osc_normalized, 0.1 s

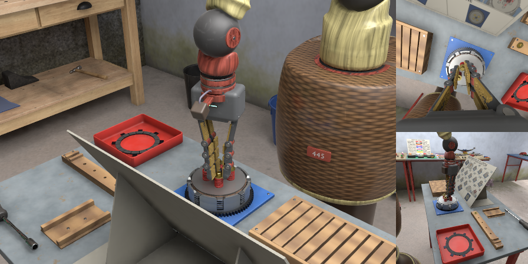R 493 -99 97, 0 0 -100, 21 -98 0, 16. Camera 1154 331 620, -71 -51 -49, -57 82 -3

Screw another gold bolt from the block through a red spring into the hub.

[0.004, -0.002, 0.017, 0.000, -0.001, 0.180, 0.75]
